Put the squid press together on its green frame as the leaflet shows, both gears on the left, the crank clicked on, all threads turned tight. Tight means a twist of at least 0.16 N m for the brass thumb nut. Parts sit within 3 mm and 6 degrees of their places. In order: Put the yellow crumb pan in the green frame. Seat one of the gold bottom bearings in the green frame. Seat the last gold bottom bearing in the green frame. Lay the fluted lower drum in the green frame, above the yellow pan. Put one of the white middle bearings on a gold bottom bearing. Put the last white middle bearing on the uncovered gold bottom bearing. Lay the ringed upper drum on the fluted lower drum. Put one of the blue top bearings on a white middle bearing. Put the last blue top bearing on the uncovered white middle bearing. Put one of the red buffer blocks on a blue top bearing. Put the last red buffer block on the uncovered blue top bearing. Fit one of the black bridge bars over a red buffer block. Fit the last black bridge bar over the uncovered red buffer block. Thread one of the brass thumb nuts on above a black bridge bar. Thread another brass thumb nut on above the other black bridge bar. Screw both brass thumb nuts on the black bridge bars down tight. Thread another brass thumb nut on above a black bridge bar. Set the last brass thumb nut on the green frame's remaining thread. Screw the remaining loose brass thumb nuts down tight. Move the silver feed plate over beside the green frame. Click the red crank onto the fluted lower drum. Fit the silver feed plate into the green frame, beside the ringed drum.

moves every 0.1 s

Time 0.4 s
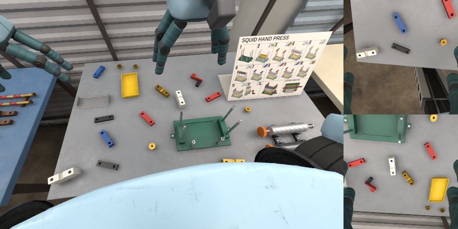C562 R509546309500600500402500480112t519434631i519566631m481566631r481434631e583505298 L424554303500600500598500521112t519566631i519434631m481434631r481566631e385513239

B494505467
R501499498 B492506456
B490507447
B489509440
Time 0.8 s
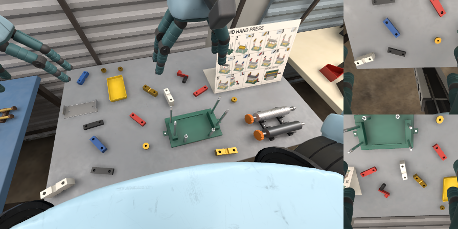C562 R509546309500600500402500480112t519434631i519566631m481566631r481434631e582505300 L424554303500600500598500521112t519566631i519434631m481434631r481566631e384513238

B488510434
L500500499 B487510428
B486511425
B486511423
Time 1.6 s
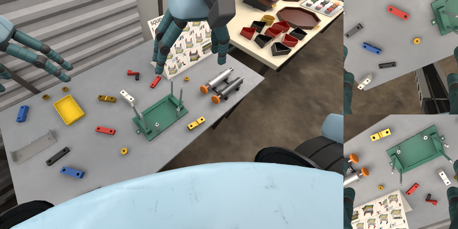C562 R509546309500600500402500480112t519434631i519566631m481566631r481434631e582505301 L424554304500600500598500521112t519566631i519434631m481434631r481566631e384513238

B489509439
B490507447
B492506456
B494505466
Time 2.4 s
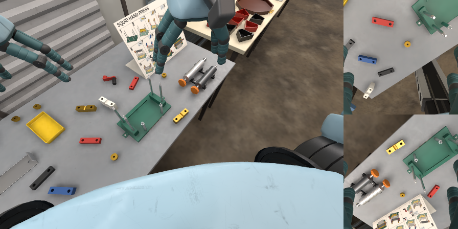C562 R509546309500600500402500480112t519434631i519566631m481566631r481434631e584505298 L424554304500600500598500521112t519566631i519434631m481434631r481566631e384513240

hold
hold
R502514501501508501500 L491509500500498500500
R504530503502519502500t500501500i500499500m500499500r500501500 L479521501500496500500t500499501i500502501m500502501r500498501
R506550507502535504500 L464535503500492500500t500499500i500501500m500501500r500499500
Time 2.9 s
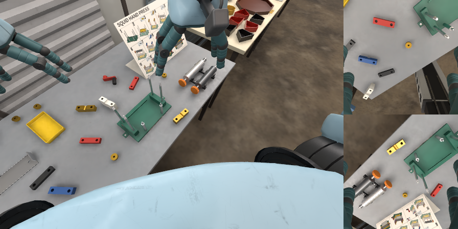C562 R510550310499600501401499487112t519434631i519566631m481566631r481434631e585506298 L422556304501600500597500523112t519566631i519434631m481434631r481566631e383515239

R508564509503548506500e518512499 L452544504500489500500i500502501m500502501r500498501
R509571510503558508500e518512498 L443550505500485501500t500495501i500508502m500508502r500492502e481542488
R509572510502564509500t500501500i500499500m500499500r500501500e516512499 L439553505500483501500t500499500i500499500m500499500r500501500e483543488
R509570509501566511500t500505501i500493502m500493502r500507502e513512501 L437555505500481501500t500495502i500507502m500507502r500493502e486542488
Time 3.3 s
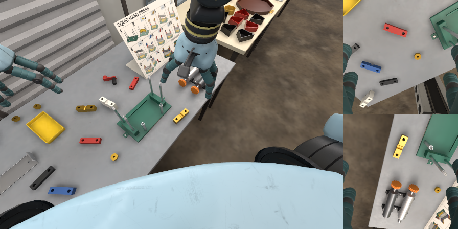C562 R512572314494600506411492545112t519435631i519565631m481564631r481435631e590510298 L405572306501600499593499536108t519563632i519439633m481439633r481561633e377527236

R509568509500567512500t500501500i500499500m500499500r500501500e509512503 L436555505500480501500t500501499i500498499m500498499r500502499e490535489
R509567508499567514500e509519507 L435555505501480502500t500497501i500505501m500505501r500494501e493531492
R509567508498567515500t500499500i500501500m500501500r500499500e511533513 L435556505501479502500t500503499i500496499m500496499r500504499e495525495
R509568508497567516500i500501499m500501499r500499499e514548518 L437557505501479502500t500496501i500506501m500506501r500494501e498521500
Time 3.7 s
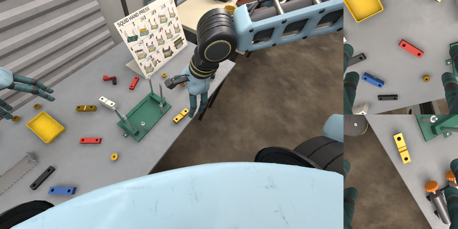C562 R514594317487598512467484593110t519437631i519563632m481563632r481437632e594516300 L384590308502600499583499556105t519561632i519440633m481440633r481560633e374538233

R508570508496567517500e515559518 L438559505501479502500t500502499i500497499m500497499r500503499e498516505
R508574508495565518500t500505501i500492502m500492502r500508502e516567514 L440560505500480502500t500496501i500506501m500506501r500493501
R508575508494561518500t500500499i500499500m500499500r500501500e513566509 L442562505501481502500t500503499i500496498m500496498r500504498
R507568506495551516500t500506502i500489503m500489503r500511503e510561504 L445563504501483502500t500496501i500505501m500505501r500495501
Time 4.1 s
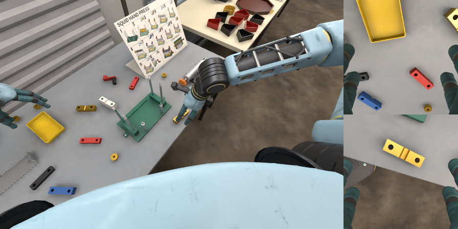C562 R516617320480596519541491591103t519440632i519559632m481559632r481441632e598536305 L365609310502600499568500573103t519560632i519441633m481441633r481558633e374542236

R506556505496539512500t500498499i500503499m500503499r500497499e508549501 L449562504501484502500t500502499i500496498m500496498r500505498
R505537502498524508500 L457555503501487502500
Ri500506498m500506498r500494498 L467545502502490502500
L479529501
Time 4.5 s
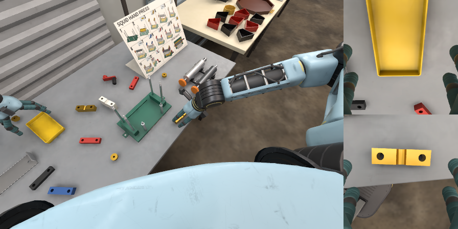C562 R517631322477595522569500572106t519438631i519561632m481561632r481439632e600548305 L350628311501600499556500583107t519562632i519438631m481438631r481562631e376546245

hold
hold
hold
L501499500
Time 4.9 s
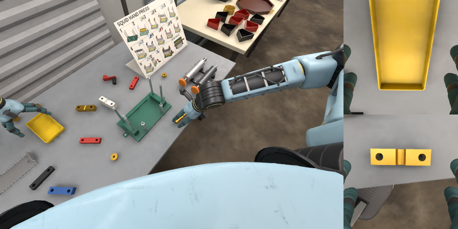C562 R517632322477595523570500571108t519438631i519562631m481562631r481438631e600548305 L347631312500600500554500584108t519562631i519437631m481437631r481563631e376548247

hold
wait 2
R502500499 L502498499
hold
L502498499
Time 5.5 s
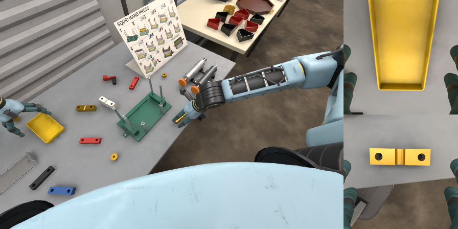C562 R518632322477595523570500571108t519438631i519562631m481562631r481438631e600548305 L347631312500600500554500584108t519562631i519437631m481437631r481563631e376548247

hold
hold
R500507500i500499500m500499500e497507502 L502507499i500501500m500501500r500499500e501499502
R498516501500501500500t500501500r500501500e495514503 L503515499499500500500e503506509
R497524502t500507502i500490503m500490503r500510503e492518505 L503523499t500493502i500512503m500512503r500488503
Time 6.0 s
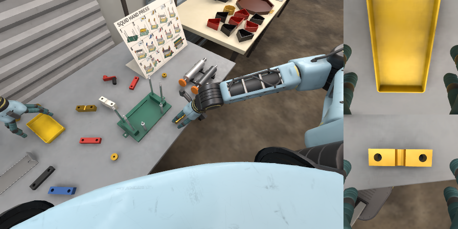C562 R517635322477595523570500571107t519438631i519561631m481561631r481438631e600551306 L348635312500600500554500584107t519562631i519438631m481438631r481562631e376548247

R497527502500502500500t500503500i500497500m500498500r500503500 L503527500t500497500i500503500m500503500r500497500
R497526502t500509502i500487503m500487503r500513503 L502526500500501500500t500493502i500513503m500513503r500488503
R498521501t500499499i500502498m500502498r500498498 L502521499t500501499i500497499m500497499r500503499
R499514500t500509501i500487501m500487501r500513501 L502513499t500492501i500513501m500513501r500487501
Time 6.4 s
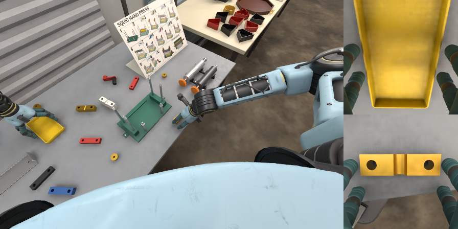C562 R516644323478595523571500570094t519444632i519554633m481554633r481446633e597556307 L348643312501600499554500584095t519557633i519446633m481446633r481554633e378552251

Rt500496499i500506498m500506498r500494498 Lt500503498i500495498m500495498r500505498
Lt500494501i500510501m500510501r500490501
Rt500502498i500505498m500500498r500500498 L501500499t500499498i500494498m500494498r500506498
Rt500509499i500503499m500492499r500508499 Lt500499500i500500499m500500499r500500499
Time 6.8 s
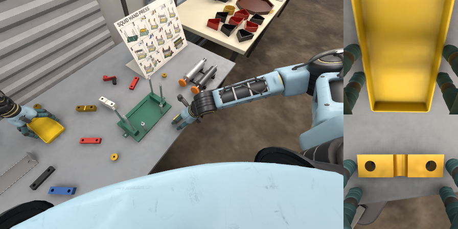C562 R516645323477595523571500570095t519445631i519557631m481555632r481445632e596557308 L348644312500600500555500584089t519553632i519448632m481447632r481554632e378553251

Rt500510499m500490499r500510499 Lt500492501i500514501m500514501r500485501
Rt500508500m500489500r500511500 Lt500479500i500536498m500536498r500464498
Rt500498500m500489500r500512500 Lt500470498i500546493m500546493r500454493
Rm500488500r500512500
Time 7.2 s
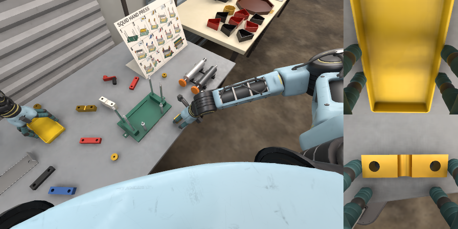C562 R516645323477595523571500570091t519451631i519558631m481542631r481458631e596557308 L348644312500600500554500584083t519550632i519451632m481451632r481550632e378553251

Rm500489500r500512500
Rt500498500m500489500r500511500
Rt500513500i500483502m500487498r500513498
Rt500505500i500495500m500496500r500504500
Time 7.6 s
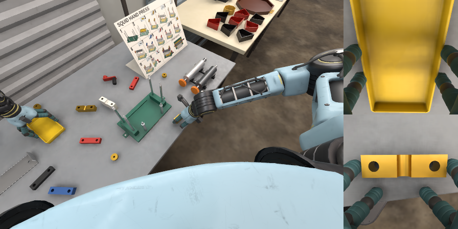C562 R516645323477595523571500570089t519450631i519556632m481531631r481470631e596557307 L348644312500600499555500584083t519550632i519451632m481451632r481550632e378553251

Rt500512500m500498500r500501500
Rt500508501i500487502m500489498r500511498
Rt500520499i500468501m500473491r500527491
Rt500528496i500450495m500462482r500539482
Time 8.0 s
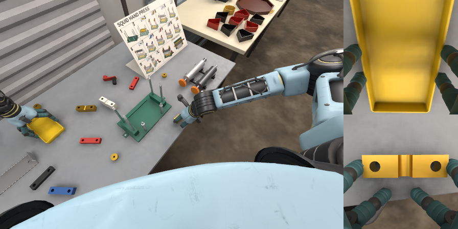C562 R516645323477595523571500570084t519455631i519555631m481514627r481487627e596557307 L348644312500600499555500584083t519550632i519451632m481451632r481550632e378553251

Rm500470485r500530485
Rt500532494i500448491m500481490r500519490
Rm500483491r500516491
Ri500449492
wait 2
R502489500500497500500 L502489499
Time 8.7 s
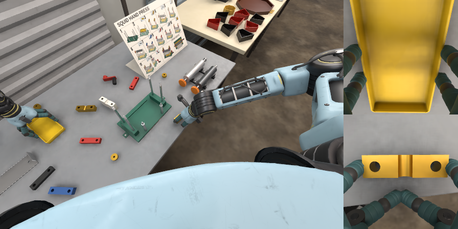C562 R516645323478595523571500570083t519455631i519555631m481505625r481495625e596557307 L348644312500600499555500584083t519550632i519451632m481451632r481550632e378553251

R503479501500492499500 L506478500
R510471507499475497500 L522467503
R517467512498457495500 L540462507e494487483
R523469518497444495500e511479492 L556463511e496488488
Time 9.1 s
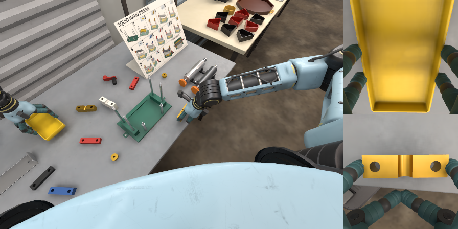C562 R520637325476596514547499588083t519455631i519554631m481505625r481495625e600551305 L356634314500600500555500584083t519550632i519451632m481451632r481550632e377549247

R525472521497437498500e512478490 L564467514e498494495
R526476523497435501500 L559476513
R527479523498436505500 L548486510
R525482522499444507500 L531493505
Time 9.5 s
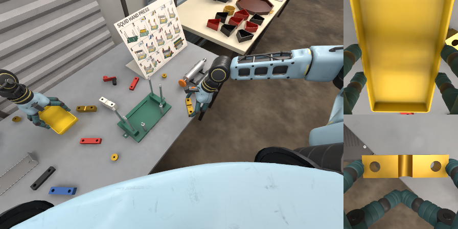C562 R528630332474596492478502598083t519455631i519555631m481505625r481495625e603547302 L373628318499600500555501584083t519550632i519451632m481451632r481550632e376548245

R522487518499455507500
R515491512499471505500
R509495506500485503500 L503499499
hold
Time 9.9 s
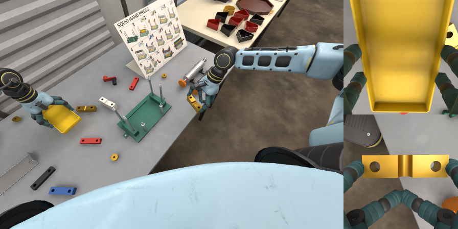C562 R532628336473595483448501585083t519455631i519555631m481505625r481495625e604548301 L376628318500600500555500584083t519550632i519451632m481451632r481550632e376548245

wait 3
R500498499
hold
L500499498
hold
hold
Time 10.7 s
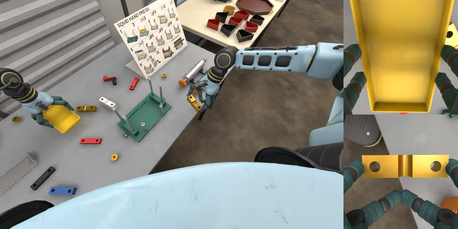C562 R532628336473595483447500585083t519455631i519555631m481505625r481495625e604548301 L376628318500600500555500584083t519550632i519451632m481451632r481550632e376548245

L500499499
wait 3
R500497499 L501498499
R500492498e497491501 L501493498e502489504
R500485498e498484502 L501485499e502481505
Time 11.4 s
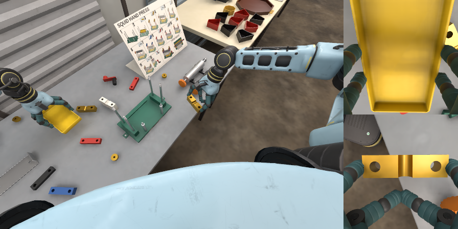C562 R532628336473595483448500585083t519455631i519555631m481505625r481495625e604547302 L375628318500600499555500584083t519550632i519451632m481451632r481550632e376547245

R501476499e498478501 L500477499e501475503
R501469499e500476500 L500470498e500474501
R501467499e500473500 L501468498e500473501
R501467499e499471501 L501468498e501471502
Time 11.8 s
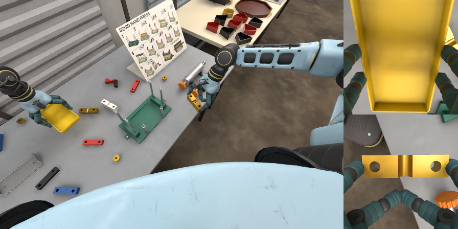C562 R532626336473595483447500585083t519455631i519555631m481505625r481495625e604546301 L375626318500600500555500584083t519550632i519451632m481451632r481550632e376546245

R501471499e499473501 L501471499e501473503
R500473499e499475501 L501474499e501475503
R500475499e499477501 L500475499e500477502
R501473499e499475501 L500473499e501475502
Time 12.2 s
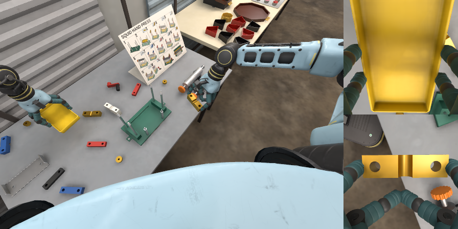C562 R532625336473595483447500585083t519455631i519555631m481505625r481495625e604545301 L376625318500600500555500584083t519550632i519451632m481451632r481550632e376545245

R501475498e499476501 L500475499e501476502
R501477498e499478501 L501478499e501478503
R501477498e499479501 L501478498e500478502
R501474499e499476502 L501475499e501476503
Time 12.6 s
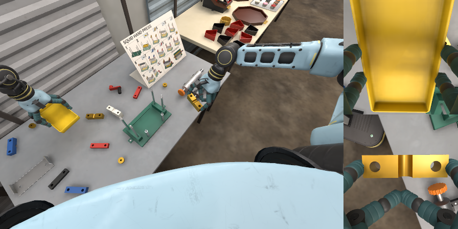C562 R532625336473595483447500585083t519455631i519555631m481505625r481495625e604545301 L376625318500600500555500584083t519550632i519451632m481451632r481550632e376545245

R501471499e498473502 L501472499e501472502
R501472499e498472502 L501472498e501472503
R501476499e498474502 L501476498e501474503
R500483499e497481503 L500484498e501480504
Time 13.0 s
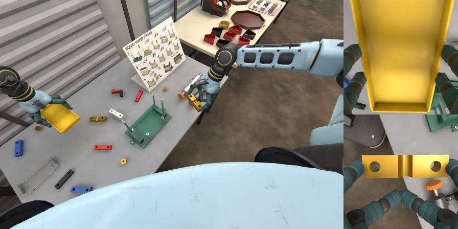C562 R532626336473595483447500585083t519455631i519555631m481505625r481495625e604546301 L376626318500600500555500584083t519550632i519451632m481451632r481550632e376545245

hold
hold
L501498499
hold
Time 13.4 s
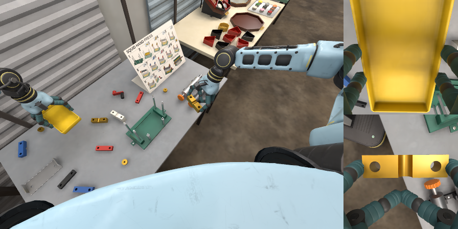C562 R532627336473595483448500585083t519455631i519555631m481505625r481495625e604547302 L375628318500600499555500584083t519550632i519451632m481451632r481550632e376546246

R501498498
hold
hold
B504497509
B511492525
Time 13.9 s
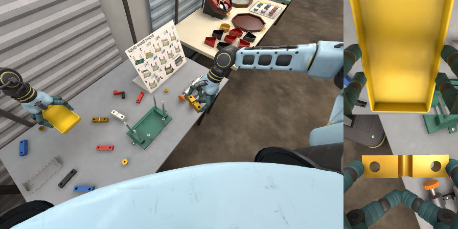C562 R532627336473595483448500585083t519455631i519555631m481505625r481495625e604547301 L376627318500600500555500584083t519550632i519451632m481451632r481550632e376546248

B518488541
B523484553
B526482561
B528481565
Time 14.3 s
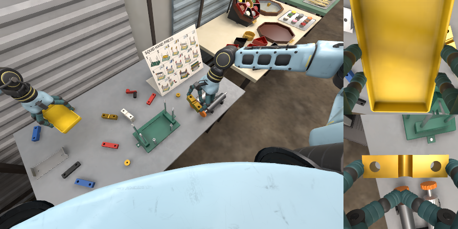C562 R532628336473595483448500585083t519455631i519555631m481505625r481495625e604547297 L375628318500600499555501584083t519550632i519451632m481451632r481550632e376546248

R501497497 B527482562
B524484555
B518487543
B511491527
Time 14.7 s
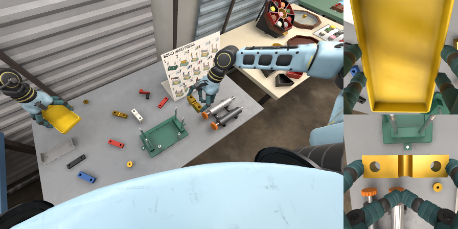C562 R532628335473595483447500585083t519455631i519555631m481505625r481495625e604546299 L376627317500600499555500584083t519550632i519451632m481451632r481550632e376546245

B505497510
hold
hold
hold
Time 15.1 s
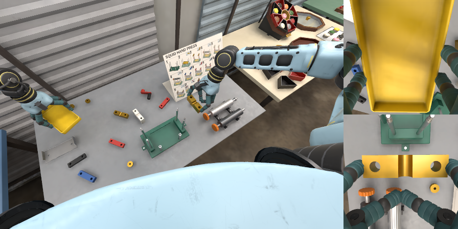C562 R532627336473595483447500585083t519455631i519555631m481505625r481495625e604547302 L376627318500600500555500584083t519550632i519451632m481451632r481550632e376546246

hold
hold
hold
hold
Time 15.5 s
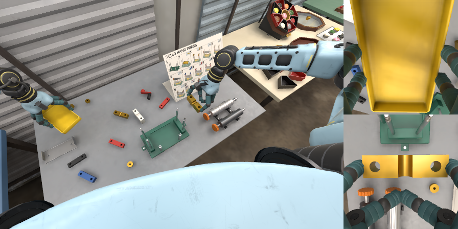C562 R532627336473595483448500585083t519455631i519555631m481505625r481495625e604547301 L376627318500600499555500584083t519550632i519451632m481451632r481550632e376546245

hold
L516499497500505500500
L534499497500512500500
L557499497500521500500
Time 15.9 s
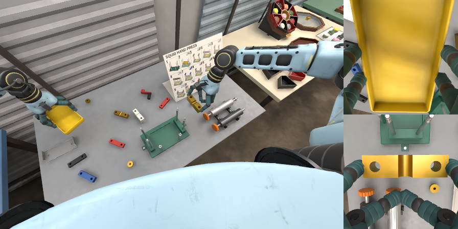C562 R532627336473595483448500585083t519455631i519555631m481505625r481495625e604547302 L382627318500600499561500579083t519550632i519451632m481451632r481550632e376546246

L573498496500529500500
L584496495500537500500
L589495494500542499500e510493526
L591494494500546499500e514492533
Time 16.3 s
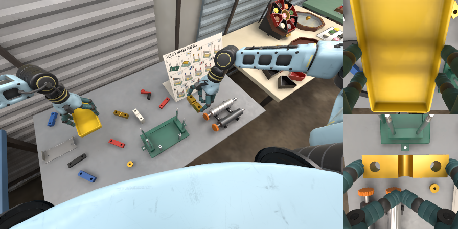C562 R532627336473595483447500585083t519455631i519555631m481505625r481495625e604547302 L408627317499600500587501549083t519550632i519451632m481451632r481550632e378545250

L591494494500549499500e520491541
L591494494500552499500
L591493495500553499500
L592494494500553499500
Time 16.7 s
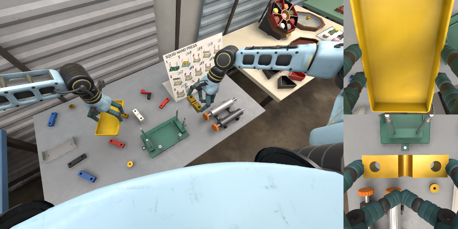C562 R532627336473595483447500585083t519455631i519555631m481505625r481495625e604547301 L437625316499600500600501494083t519550632i519451632m481451632r481550632e385542264

L592495494500552499500
L592496493500550499500e552498551
L592498494500548499500e559501549
L591502494500545499500e565506545
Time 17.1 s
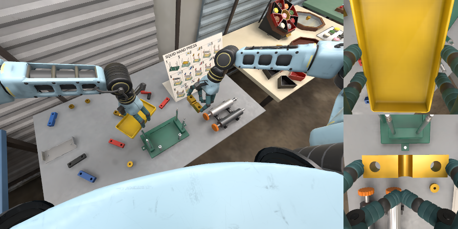C562 R532627336473595483447500585083t519455631i519555631m481505625r481495625e603547301 L466624315499600500581501442083t519550632i519451632m481451632r481550632e400542281

L588509494500541499500e568511539
L572521494500533498500
L552534495500524498500
L529543496
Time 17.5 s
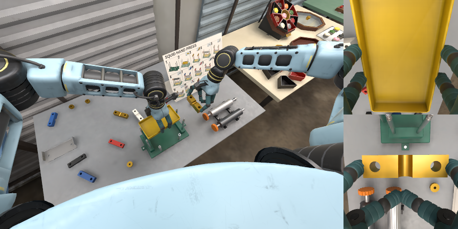C562 R532628336473595483448500585083t519455631i519555631m481505625r481495625e603547301 L488632313499600499556500417083t519550632i519451632m481451632r481550632e419547291

L513548498501507499500
L504549498
L501550498501501499500
L500551498
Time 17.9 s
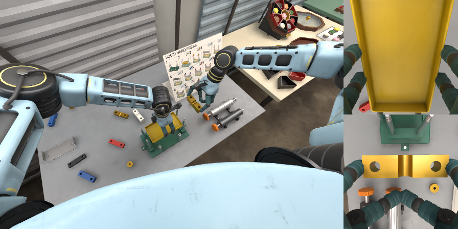C562 R532628336473595483447500585083t519455631i519555631m481505625r481495625e603547301 L491648313499600499553500415083t519550632i519451632m481451632r481550632e426556293

L499551499
L499548499
L498543499
L498529499
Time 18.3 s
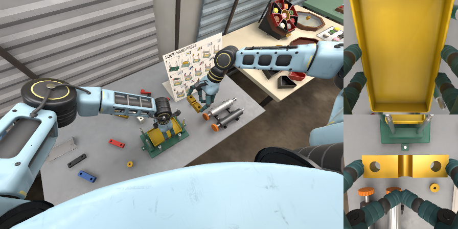C562 R532628336473595483448500585083t519455631i519555631m481505625r481495625e603547301 L491663313500600499553500415083t519550632i519451632m481451632r481550632e430566292

L498516499
hold
hold
hold
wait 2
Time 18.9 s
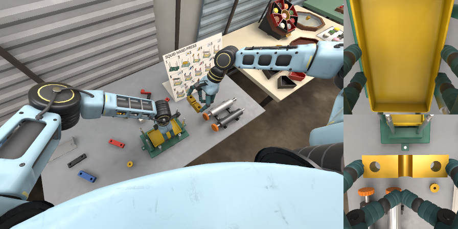C562 R532628336473595483448500585083t519455631i519555631m481505625r481495625e603547301 L491666313500600500553500415083t519550632i519451632m481451632r481550632e431568291

hold
L498499498
L497499498t500472499i500543493m500543493
hold
hold
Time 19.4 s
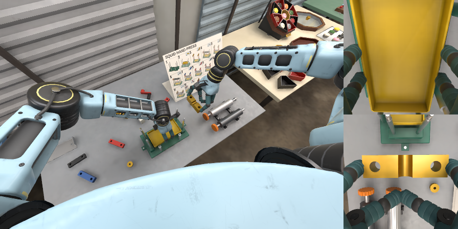C562 R532628336473595483447500585083t519455631i519555631m481505625r481495625e603547301 L490666313500600500553500415083t519550632i519451632m481451632r481550632e430568291

hold
hold
L500504499
L500509500500500501500
L500514500
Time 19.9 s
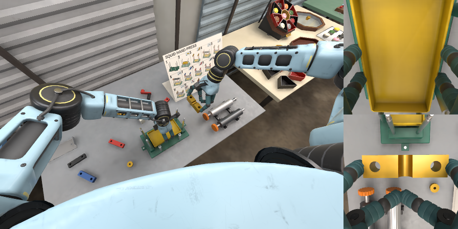C562 R532628336473595483447500585083t519455631i519555631m481505625r481495625e603547301 L490668314499600500553500415083t519550632i519451632m481451632r481550632e431569291

L500515499
L500515499
L499515498
L499515498
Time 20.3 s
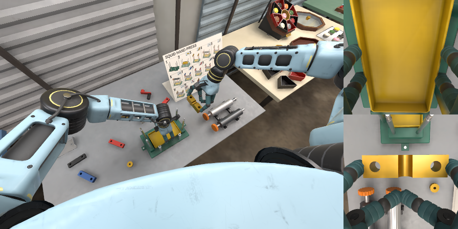C562 R532628336473595483448500585083t519455631i519555631m481505625r481495625e603547301 L490673314499600500553500415083t519550632i519451632m481451632r481550632e433572290

L499514499
L500510498
hold
hold
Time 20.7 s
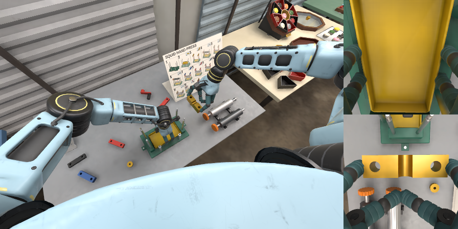C562 R532628336473595483447500585083t519455631i519555631m481505625r481495625e603547301 L490676313499600500553500415083t519550632i519451632m481451632r481550632e435575289

L499500499
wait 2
Lt500486501i500522500m500522500r500477500
Lt500501500i500501500m500501500r500501500
Lt500502500i500498500m500498500r500502500
Lt500504500i500496500m500496500r500504500
